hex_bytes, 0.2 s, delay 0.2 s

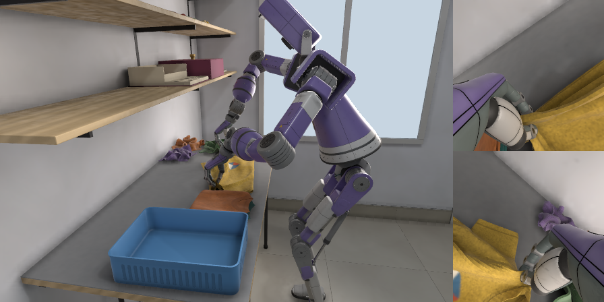R -29 478 1522, 14 99 -1, -99 14 6, 0, tips 17 48 121, 22 59 126, 3 54 124, -12 51 122. L -62 524 1150, 6 100 -1, 100 -6 -6, 0, tips 16 -42 122, 21 -57 125, 4 -57 124, -13 -54 122. Base. Camera 569, -1 32 95, 100 3 0

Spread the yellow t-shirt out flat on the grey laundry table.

800800800800800800FFF8008008008008008008008008008008008007DD8457657B9804801FFF800800800800800800800800800800800800800800800
